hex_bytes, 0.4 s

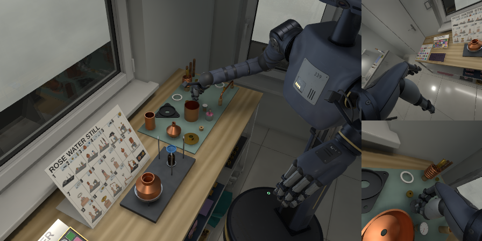R 97 1014 1320, 0 100 0, -24 0 97, 3, tips 15 37 124, 24 58 125, 6 53 125, -10 40 61, -21 39 55. L 280 557 410, 0 100 0, 94 0 33, 96, tips 15 12 123, 21 -106 124, 4 -106 125, -13 -107 122, -28 -104 102. Base. Camera 1077, 1 66 75, 100 -2 0

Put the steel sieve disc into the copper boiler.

8D76983F181181257FFFF7F68247F27F77E97FD80380280580280A7D47F480E7DB800800800800800800000800800800800800800800800800800800800800800800800800800
